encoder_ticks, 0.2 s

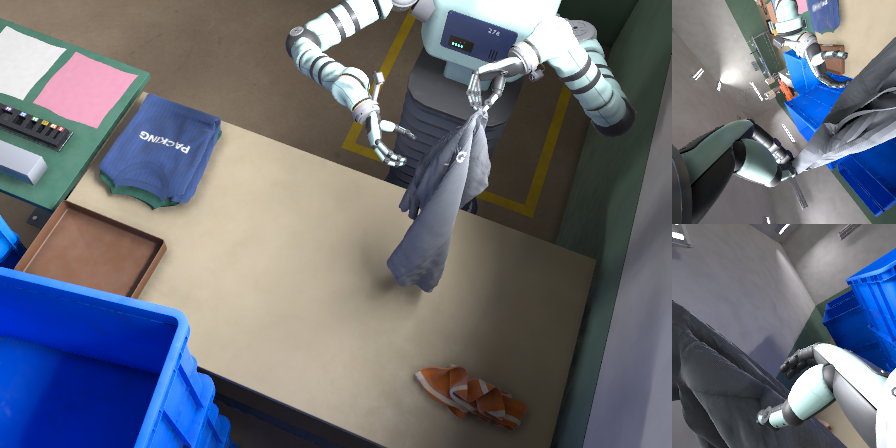R joints 57 51 -33 105 85 -39 98, 524 -44 1400, -2 98 -17, 100 2 0, 54, tips 12 6 105, 17 73 105, 3 73 105. L joints 95 48 -31 98 90 -89 -15, 514 78 1602, 93 10 -34, -10 99 0, 0, tips 11 -33 104, 18 -37 104, 7 -42 105. Torso joints 444. Base. Camera 1418 100 2671, -45 -15 -88, -39 92 5
2693,2626,1668,3245,3019,1607,3158,54,12,6,105,17,73,105,3,73,105,3127,2599,1701,3158,3078,1032,1877,0,11,-33,104,18,-37,104,7,-42,105,444,0,0,2048

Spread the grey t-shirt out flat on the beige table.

2702,2608,1660,3245,2986,1602,3186,54,13,7,105,17,72,105,3,73,105,3126,2599,1701,3159,3076,1033,1877,0,17,-62,89,15,-21,94,4,-32,99,444,0,0,2048
